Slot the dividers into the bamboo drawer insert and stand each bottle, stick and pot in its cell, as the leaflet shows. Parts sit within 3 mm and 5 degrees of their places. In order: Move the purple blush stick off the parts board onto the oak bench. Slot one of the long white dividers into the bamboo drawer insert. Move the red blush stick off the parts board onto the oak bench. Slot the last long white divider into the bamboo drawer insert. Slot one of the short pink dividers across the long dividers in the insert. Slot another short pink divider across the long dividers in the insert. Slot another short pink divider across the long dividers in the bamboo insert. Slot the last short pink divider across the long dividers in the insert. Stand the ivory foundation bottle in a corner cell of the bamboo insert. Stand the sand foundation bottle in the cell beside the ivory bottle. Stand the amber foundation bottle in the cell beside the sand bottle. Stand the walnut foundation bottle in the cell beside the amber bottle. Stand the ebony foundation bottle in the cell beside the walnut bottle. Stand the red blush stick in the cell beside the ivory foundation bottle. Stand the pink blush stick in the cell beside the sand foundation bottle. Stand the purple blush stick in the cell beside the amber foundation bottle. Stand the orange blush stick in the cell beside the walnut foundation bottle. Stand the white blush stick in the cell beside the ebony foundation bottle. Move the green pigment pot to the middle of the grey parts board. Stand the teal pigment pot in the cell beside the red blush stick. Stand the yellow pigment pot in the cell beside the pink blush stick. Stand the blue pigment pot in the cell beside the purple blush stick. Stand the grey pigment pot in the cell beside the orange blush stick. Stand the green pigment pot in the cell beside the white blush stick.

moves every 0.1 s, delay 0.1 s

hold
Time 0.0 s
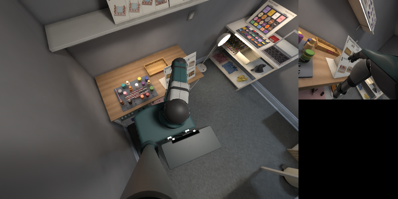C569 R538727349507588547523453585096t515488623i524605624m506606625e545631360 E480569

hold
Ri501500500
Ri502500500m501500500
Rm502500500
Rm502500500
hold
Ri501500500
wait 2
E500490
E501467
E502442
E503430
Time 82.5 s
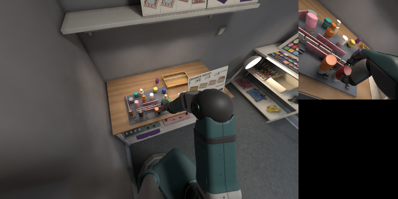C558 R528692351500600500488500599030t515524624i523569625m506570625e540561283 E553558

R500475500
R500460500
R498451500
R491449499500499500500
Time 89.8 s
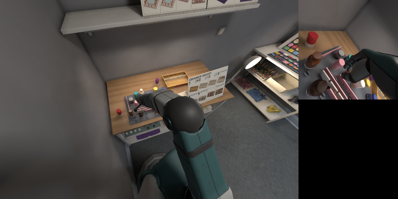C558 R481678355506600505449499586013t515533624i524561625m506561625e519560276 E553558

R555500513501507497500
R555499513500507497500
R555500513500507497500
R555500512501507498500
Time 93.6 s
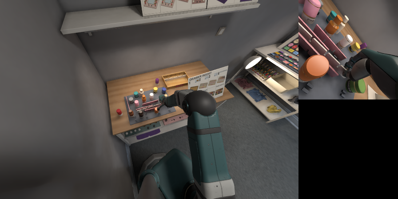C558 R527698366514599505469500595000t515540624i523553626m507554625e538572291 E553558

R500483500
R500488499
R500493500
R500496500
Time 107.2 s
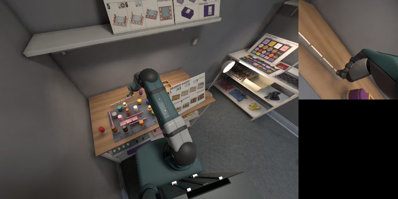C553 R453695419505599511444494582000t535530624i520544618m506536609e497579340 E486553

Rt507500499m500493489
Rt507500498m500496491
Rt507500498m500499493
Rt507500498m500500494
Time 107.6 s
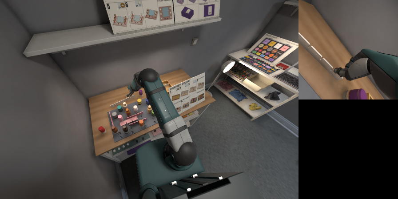C553 R453695419505599511444494582000t544530622i520544618m506526594e497578340 E486553

Rt507500498m500501494
R500500500499501500500t507501498m500501495
R498498498496504502500t507501498m500501495
R494496496492509505500t507501498m500501495
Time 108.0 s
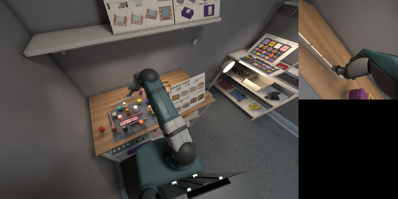C553 R453695419505599510444494583000t553530620i520544618m506527586e497578340 E486553

R490494494488515508500t507501497m500502495
R488493492485519509500t506501497m500502495
R487493491483522509500t506501497m500502495
R487492491483523509500t505501497m500502495
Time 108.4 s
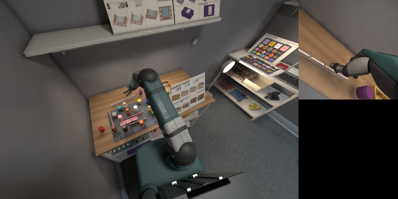C553 R448693415494600493462504593000t562531616i520544618m506529579e496578339 E486553

R487493490484523508500t504501498m500503496
R487493489484524506500t503501498m500503496
R486493489484524505500m500503496
R486493489485525504500m500503496
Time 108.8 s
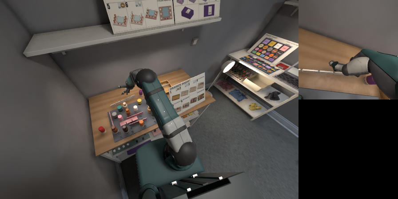C553 R442690410477594474495526597000t568532613i520544618m506532573e494578337 E486553

R486493489485526503500m500503496
R486492489486526502500m500503496
R486492488486526501500m500503496
R486493487487526500500m500504496
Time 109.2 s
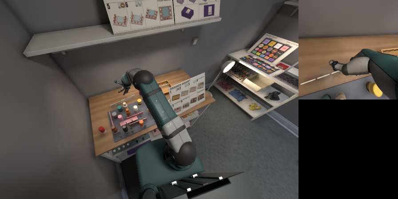C553 R435686405460585466528547584000t568533613i520544618m506536568e490578336 E486553

R485493487487526498500
R484492486488526497500
R485492487489526496500
R486494488491525495500
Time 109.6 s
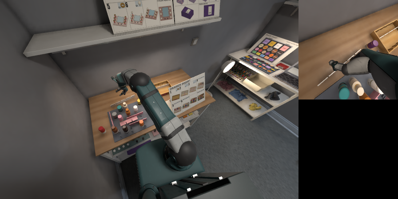C553 R428683399449580469558559556000t568533613i520544618m506540564e486581334 E486553

R491504492494516496500
R496513497498506498500
R499512499
R500506500500500500500
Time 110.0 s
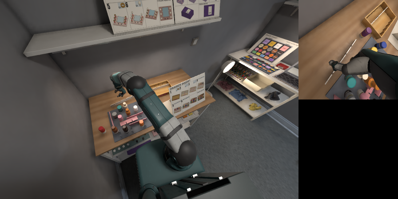C553 R424684396446580474572560534000t568533613i520544618m506540564e483585334 E486553

hold
hold
R501500500
hold
Rt501483500
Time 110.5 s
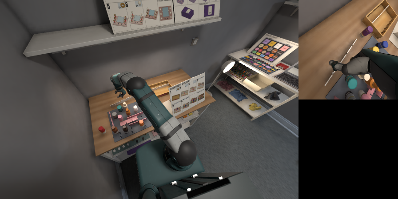C553 R424686396446580474572560534000t568532613i520544618m506540564e482586334 E486553

Rt504497498
Rt498518498
Rt493531494
Rt491531492
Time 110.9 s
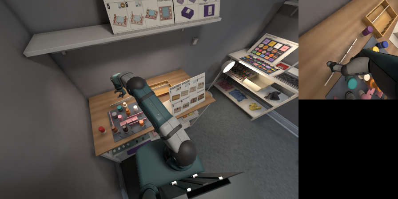C553 R424686396446580474572560534000t571530612i520544618m506540564e482586334 E486553

Rt490526490
Rt491519491
Rt492512493
Rt495506496
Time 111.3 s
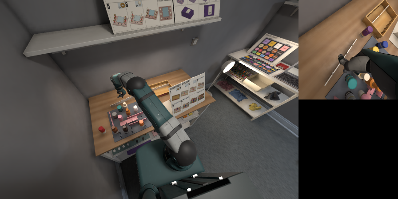C553 R424686396446580474572560534000t559566602i520544618m506540564e482586334 E486553

Rt497502499
Rt499501499
Rt500501498
Rt501501498
R500502500t500498501
R502512500t500498501
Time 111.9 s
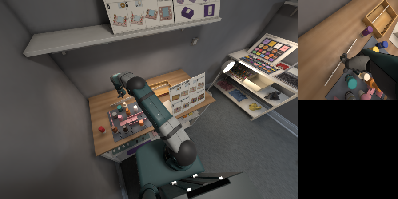C553 R424686396446580474572560534000t554573597i520544618m506540564e482586334 E486553

R503523500
R503533500t499500500
R501537500
R500533500
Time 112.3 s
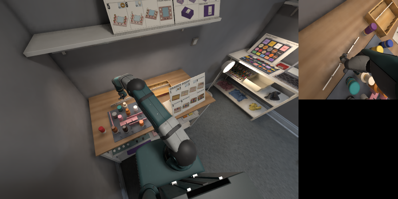C553 R425695396446580474572560534000t554571598i520544618m506540564e482591336 E486553

R500526501t499500500
R499519502
R498513503t499501500
R499507502
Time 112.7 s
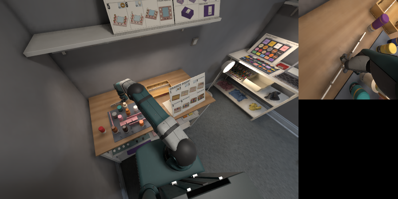C553 R425707396446580474572560534000t552571598i520544618m506540564e480600338 E486553

hold
Rt499500500
hold
Rt493501501
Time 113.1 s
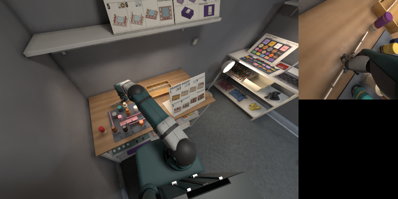C553 R425709397446580474572560534000t551572598i520544618m506540564e480602338 E486553

Rt493502501
Rt493502501
Rt494501501
Rt494500501
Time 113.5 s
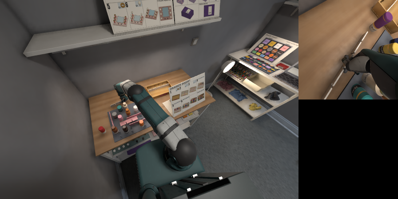C553 R425708397446580474572560534000t544573599i520544618m506540564e480602338 E486553

Rt494499502
Rt494497503i500499499
Rt494496504
Rt493496504i500499499
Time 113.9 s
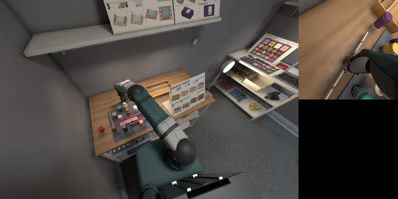C553 R425708397446580474572560534000t540572600i520543618m506540564e480602338 E486553

Rt494496503
hold
hold
R500494500
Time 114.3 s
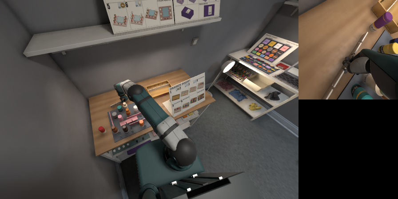C553 R425708397446580474572560534000t539571600i520542617m506540564e480602338 E486553

R500488500
R500483500
R500480500
R500483500
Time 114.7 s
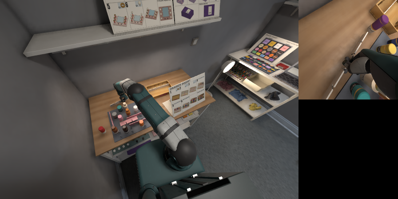C553 R425704397446580474572560534000t539571600i520542617m506540564e481599337 E486553

R500488500
R500493500
R500495500
hold
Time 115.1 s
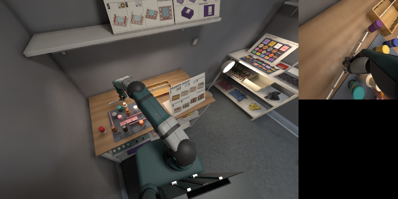C553 R424699397446580474572560534000t539571600i520542617m506540564e481595337 E486553

hold
hold
R501489500
R503476501
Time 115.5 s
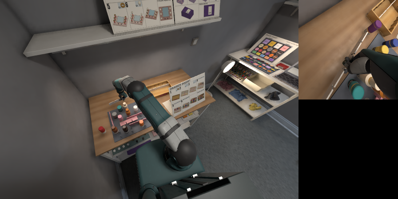C553 R425698397446580474572560534000t539571600i520542617m506540564e481594336 E486553

R512466504
R522464508
R535473512499501500500
R545487515
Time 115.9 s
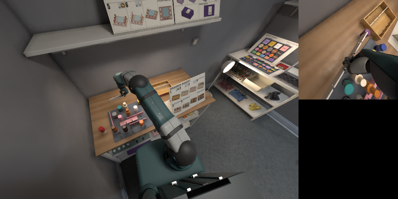C553 R431684400445580475572560534000t539570601i520542617m506540564e485584336 E486553

R548497517499501500500
R549501517499502500500
R549502517
R549501517500502500500
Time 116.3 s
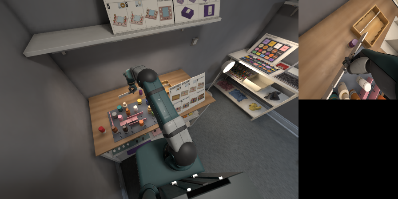C553 R452682407445580475573560532000t539570601i520542617m506540564e495578339 E486553

R549501517500502500500
R549502517499502500500
R549502517499502500500
R549502517499502500500
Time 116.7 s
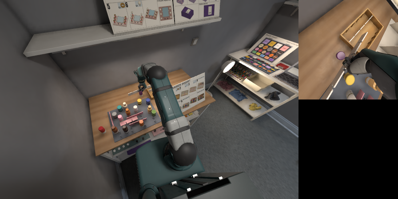C553 R474683414445580476574560529000t539570601i520542617m506540564e506577343 E486553

R549502516500502500500
R549502516500502500500
R549501517500502500500
R549502517499502500500
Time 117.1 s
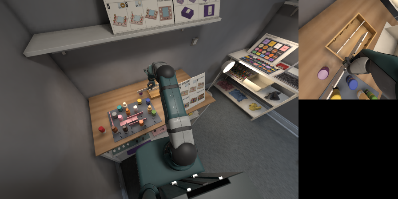C553 R495684422444580477575560527000t539570601i520542617m506540564e517579347 E486553

R548502517
R548503516500501500500
R544509515500502500500
R536517513
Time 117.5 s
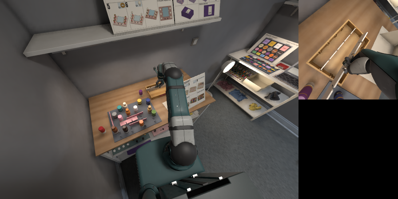C553 R517685429443579478575561524000t539570601i520542617m506540564e528585351 E486553

R521520508
R507517502
R500511500
R499505500
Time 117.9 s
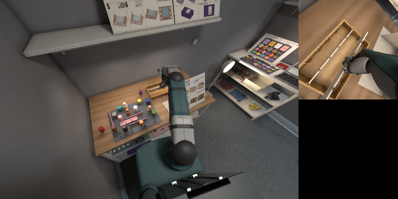C553 R524692432443579478576561523000t539571601i520542617m506540564e533593353 E486553

R500502500
hold
hold
hold
R499504499500502500500
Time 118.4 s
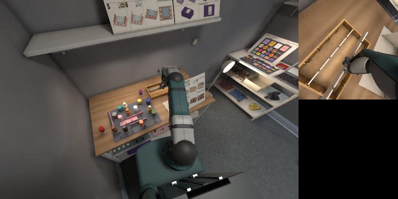C553 R524694432443579478576561524000t539571601i520542617m506540564e533594354 E486553

R499508498500503500500
R499509499
R500507500
R501505501
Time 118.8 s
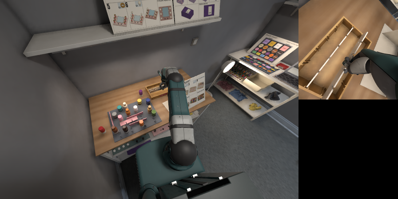C553 R524697432442579480576561522000t539571601i520542617m506540564e533595354 E486553

R502503501500501500500
R502505500
R501508500
R500508500
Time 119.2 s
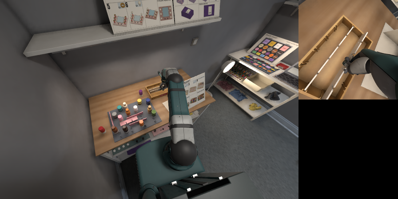C553 R525699432442579480576561521000t539570601i520542617m506540564e533597355 E486553

R499505500
hold
hold
R500507500499499500500
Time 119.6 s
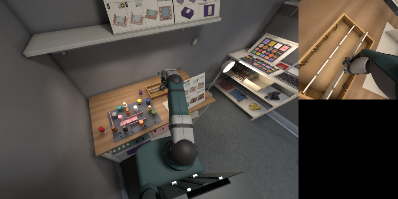C553 R524701432442579480576561521000t539570601i520542617m506540564e533599355 E486553

R500513501497499500500
R500514501497500500500
R500512500498500500500
hold
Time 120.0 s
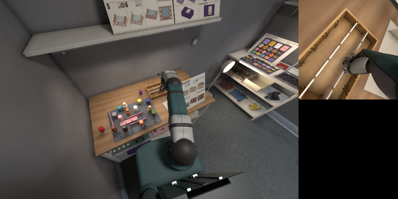C553 R524706432442578477576562519000t539570601i520542617m506540564e533605356 E486553

R500502500
hold
hold
Rt501498502
hold
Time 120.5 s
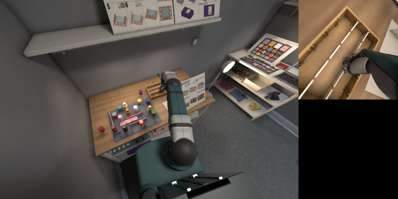C553 R524707432442578477576562519000t539570601i520542617m506540564e533607356 E486553

hold
Rt501498501
hold
Rt502499500
hold
Rt502499500
Rt502499500
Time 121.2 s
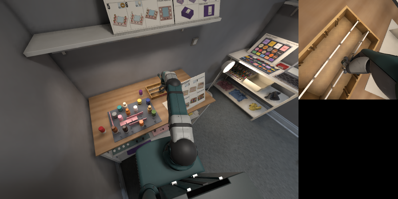C553 R524707432442578477576562519000t543568601i520542617m506540564e533607356 E486553

Rt503499500
hold
Rt502500499
R500498500t506501497
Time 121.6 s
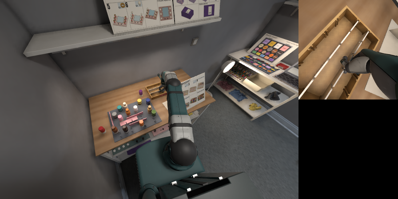C553 R524707432442578477576562519000t546567601i520542617m506540564e533607356 E486553

R500489500t506501497
R501477499t506501497
R500462499t505501497
R498452498499497500500
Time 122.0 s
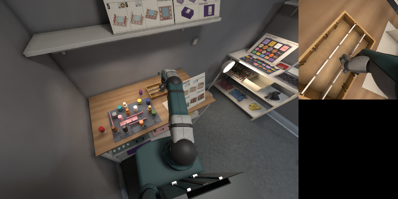C553 R525700432442578477576562519000t553569597i520542617m506540564e533603356 E486553

R490452494499490501500
R482460489500482501500
R476476486500475502500
R473491484500471502500
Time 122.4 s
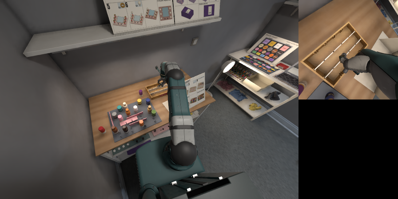C553 R519681428447578466570562534000t556569596i520542617m506540564e531588352 E486553

R471498484500470502500
R471499483500470502500
R471500482500469502500
R471500483500469502500
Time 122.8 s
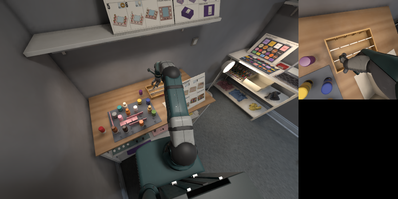C553 R509680421463577448551564558000t556569596i520542617m506540564e524582349 E486553

R471500483500470502500
R472500483500470501500
R472500482500470501500
R471500482500470501500
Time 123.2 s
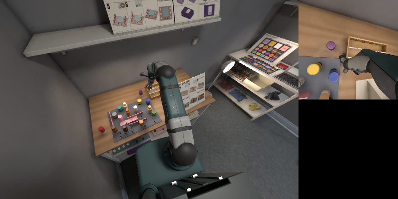C553 R496680412492576436513565575000t556569596i520542617m506540564e517579347 E486553

R472500482500470501500
R472500482500470501500
R472500482500470501500
R473500482500470501500
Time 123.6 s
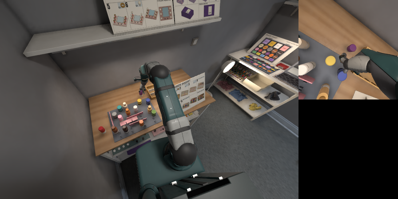C553 R484680404520577439477564573000t556569596i520542617m506540564e509577344 E486553

R473500481500470501500
R473499481500470501500
R473499481500470501500
R474500481500470501500
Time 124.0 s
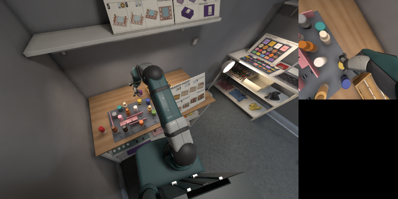C553 R473680396543577454446564555000t556569596i520542617m506540564e501574340 E486553

R474500480500470501500
R474500480500470501500
R474500480500470501500
R475500480500470501500
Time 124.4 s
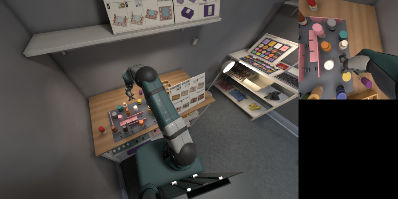C553 R462680388558578478426562525000t556569596i520542617m506540564e494572334 E486553

R475500479500470501500
R475500479500470501500
R476499480500470501500
R476499480500470500500
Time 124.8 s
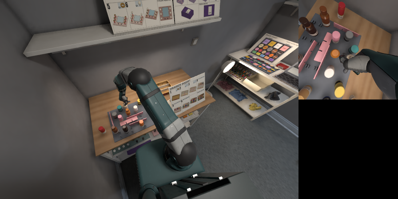C553 R451680380561579506422561489000t556569596i520542617m506540564e488570328 E486553

R476500480500470500500
R476500480500470501500
R477500480500470501500
R477500480500470500500
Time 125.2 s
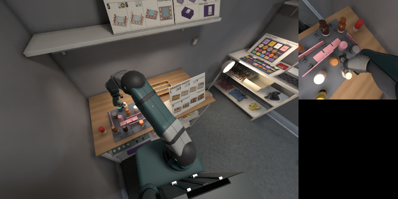C553 R440680373551580532434560455000t556569596i520542617m506540564e482569322 E486553

R477500480500470500500
R477500480500470500500
R477500480500470501500
R477500481500470501500
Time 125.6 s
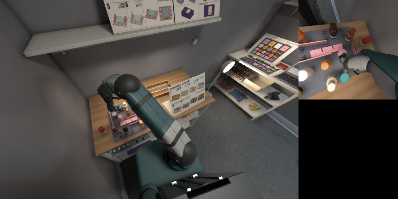C553 R429680364531580551461560430000t556569596i520542617m506540564e477568316 E486553

R476500481500470501500
R476500481500470500500
R477500481500470500500
R477501482500470501500
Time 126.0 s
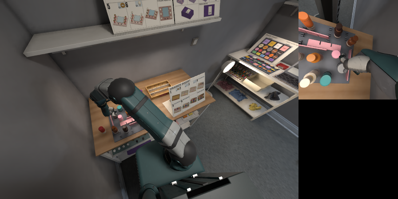C553 R418680356505580560495560420000t556569596i520542617m506540564e473568310 E486553

R477507483500472501500
R480514485500475500500
R488518491500485500500
R496518497
